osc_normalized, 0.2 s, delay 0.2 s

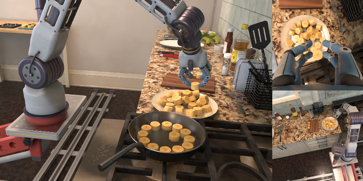R 867 23 1072, 24 45 -86, 96 -26 14, 25, tips 18 -21 147, 18 21 146, -18 21 147, -18 -22 146. Base. Camera 742 -868 1398, -10 91 -40, 99 12 3

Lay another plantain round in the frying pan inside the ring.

[-0.094, -0.292, 0.008, -0.008, -0.034, 0.082, 0.60, 0.000, 0.000, 0.000, 0.000, 0.000, 0.000, 0.000, 0.000, 0.000, 0.000, 0.007, -0.003, 0.000, 0.000, 0.000]
